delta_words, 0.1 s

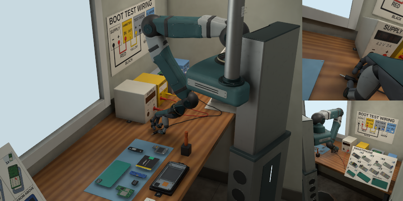R -8 930 1533, -35 91 -23, -59 -2 81, 11, tips 17 28 106, 18 66 108, 6 43 74. Base. Camera 1755, -2 45 89, 100 4 0

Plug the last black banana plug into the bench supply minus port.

R down 10 tipaway 0 close 7t500505500i500495500m500500500 B500500500
